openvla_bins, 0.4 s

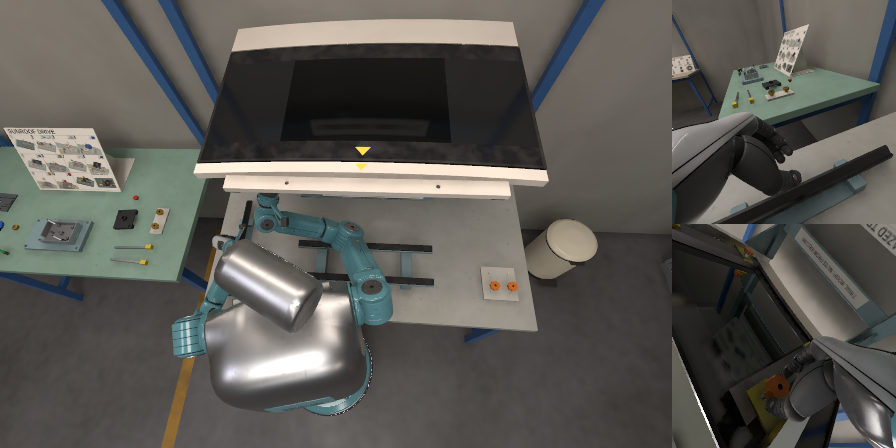R -172 -180 890, -8 -43 -90, 45 -82 35, 17, tips 15 24 124, 15 67 126, 6 45 62. L -424 57 1353, 10 -11 99, 99 4 -10, 23, tips 15 -28 124, 22 -66 125, 4 -65 126. Base. Camera 1336, -8 -43 -90

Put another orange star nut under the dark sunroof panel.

127 127 126 128 128 128 5 128 128 128 128 128 128 128 128 128 128 128 128 128 128 128 61 128 128 128 128 128 128 128 128 128 128 128 128
